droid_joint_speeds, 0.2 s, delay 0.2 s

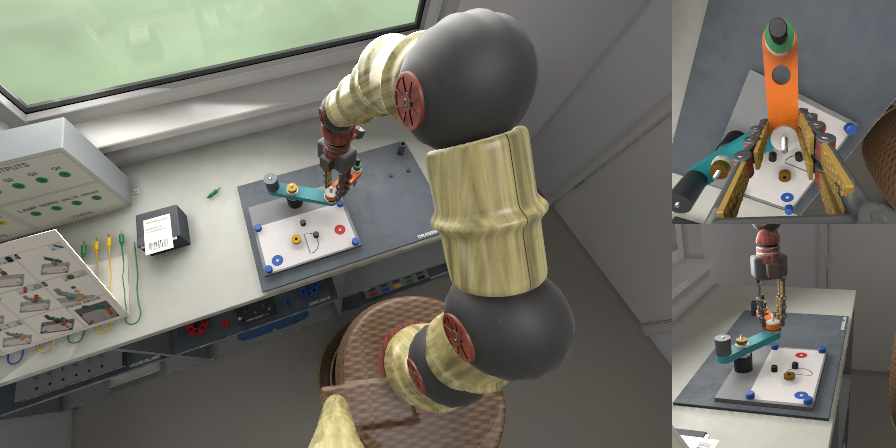R joints -14 9 33 98 4 41 -121, 520 138 124, -4 4 -100, -74 -67 0, 37. Torso joints 255. Camera 39 187 875, 44 -5 -90, -10 -99 0

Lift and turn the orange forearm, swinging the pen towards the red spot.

[-0.01, -0.06, -0.04, 0.02, -0.06, 0.07, 0.10, 0.80, 0.000]
